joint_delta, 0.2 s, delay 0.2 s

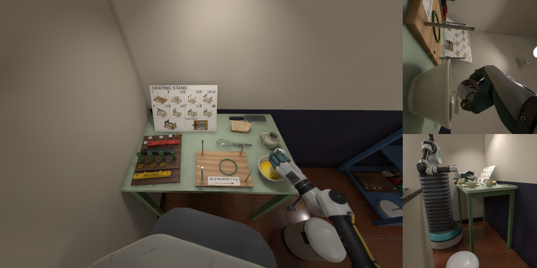R joints -11 41 106 123 -27 -136, 483 -257 972, 92 9 -39, 11 88 46, 48, tips 14 15 125, 21 77 126, 4 78 125, -13 73 122, -28 90 109. Torso joints 449. Base. Head 14 49. Camera 66 14 1549, 64 17 -75, 25 -97 0

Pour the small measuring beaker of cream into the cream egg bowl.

R543476542154425981485t500513499i500492499m500496499r500499500l500500500 B500500500
